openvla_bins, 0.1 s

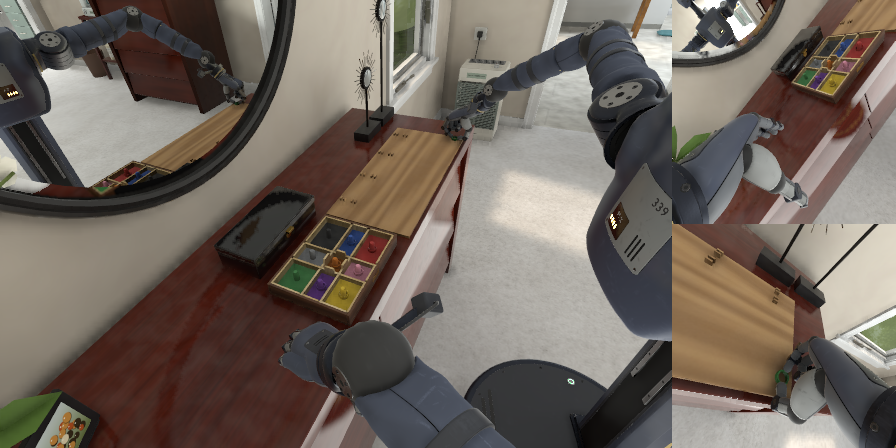R 423 -301 1329, 9 75 65, -72 -40 56, 9, tips 18 29 107, 18 63 108, 6 43 68, -9 40 61, -21 40 55. L -5 217 533, 8 76 65, 64 46 -62, 96, tips 15 12 123, 21 -106 124, 4 -106 125, -13 -107 122, -28 -104 102. Base. Camera 1461, -9 -75 -65

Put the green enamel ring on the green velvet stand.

127 126 126 128 128 128 0 128 128 128 128 128 128 128 128 128 128 128 128 128 128 128 128 128 128 128 128 128 255 128 128 128 128 128 128 128 128 128 128 128 128 128 128 128 128 128 128
